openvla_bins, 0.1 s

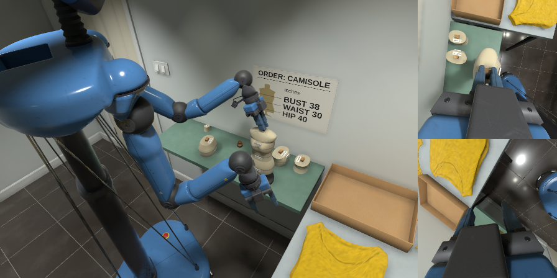R 202 237 898, 46 73 50, -88 42 20, 62. L 238 -56 1097, 44 84 32, -61 54 -58, 15. Base. Camera 1778, -10 -78 -61

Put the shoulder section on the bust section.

128 128 128 128 128 128 169 128 128 129 128 128 128 17 128 128 128
